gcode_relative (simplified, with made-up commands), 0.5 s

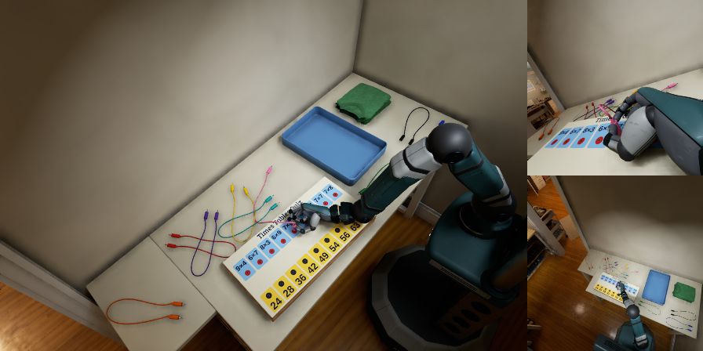R 509 399 80, 22 90 -38, 97 -20 11, 1, tips 19 36 106, 19 59 108, 6 45 62. Base. Camera 155 825 1098, 45 -41 -79, -75 -66 -8

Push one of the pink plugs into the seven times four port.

G91 G1 X0.2 Y-0.2 Z-0.5 A0.0 B-0.1 C-0.2 S0.0
M100 (thumb) 0.4 7.9 -6.0
M100 (index) 1.4 -7.0 -5.7
